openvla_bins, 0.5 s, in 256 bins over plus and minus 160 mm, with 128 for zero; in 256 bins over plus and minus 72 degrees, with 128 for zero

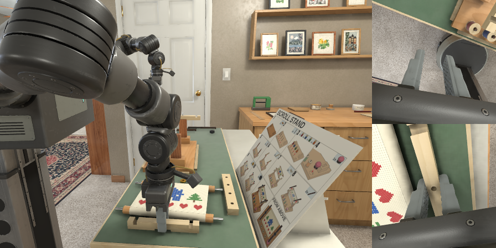R -57 248 513, 2 97 24, -10 24 -97, 18. L -154 -143 1134, 1 97 25, 5 24 -97, 28. Base. Camera 399, -1 -97 -24

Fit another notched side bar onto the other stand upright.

129 87 144 128 128 128 0 128 128 128 128 128 128 66 128 128 128
